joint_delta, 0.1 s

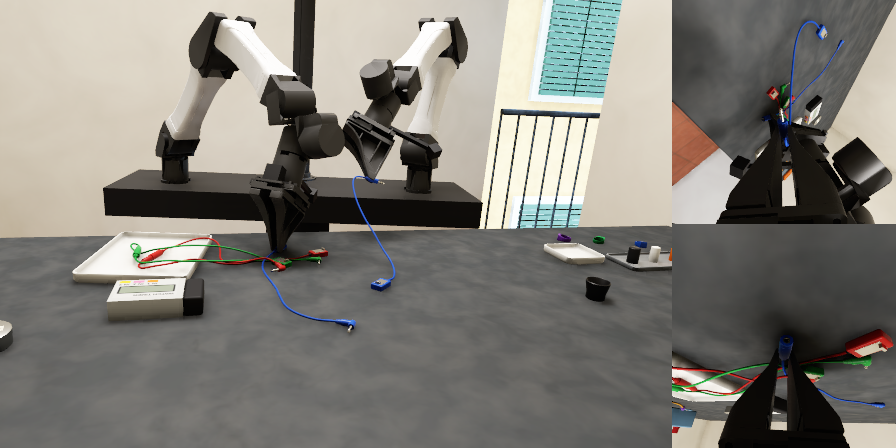R joints 41 43 79 45 119 63, 453 -26 835, 47 -24 -85, 44 90 -1, 10. L joints 37 -23 149 1 95 -54, 351 142 944, 69 -41 -59, 71 20 68, 8. Camera 1258 19 1109, -96 6 -28, 5 100 5

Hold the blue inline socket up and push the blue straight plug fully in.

R497498464548482487490 L500500500500500499492
